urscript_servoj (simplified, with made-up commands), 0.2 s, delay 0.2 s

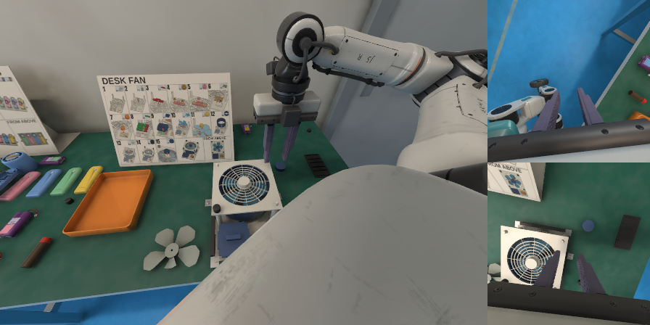R joints 122 82 -102 130 -74 102 -95, 311 -334 136, 0 0 -100, -57 -82 0, 40. L joints 107 80 -87 130 105 -103 -38, 316 328 135, -1 0 -100, 100 1 -1, 40. Torso joints 274. Base. Head -42 46. Camera 130 -54 444, 52 -46 -72, -67 -74 0
right: servoj([2.1258, 1.4244, -1.7835, 2.2718, -1.2888, 1.7777, -1.6655])
right: rq_move(176)
left: servoj([1.8637, 1.3925, -1.5190, 2.2621, 1.8332, -1.8034, -0.6636])
left: rq_move(176)
set_torso([0.274])
set_base([0.000, 0.000, 0.0000])
set_head([-0.7325, 0.8028])

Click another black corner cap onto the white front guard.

right: servoj([2.0977, 1.4990, -1.7820, 2.1985, -1.3526, 1.8045, -1.7749])
right: rq_move(168)
set_base([0.000, 0.000, 0.0002])
set_head([-0.7305, 0.8028])
